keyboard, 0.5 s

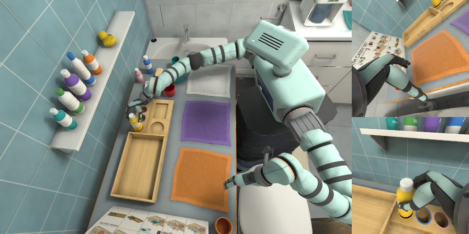R -297 770 440, -20 75 -63, -96 -2 28, 39, tips 13 9 105, 18 61 105, 4 61 105. L 152 750 130, 0 100 0, 98 0 18, 81, tips 13 10 103, 18 -89 104, 3 -89 105. Base. Camera 1693, -10 86 49, 99 11 0

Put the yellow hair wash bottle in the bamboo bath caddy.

R> f3 w2 i1 j1 x15
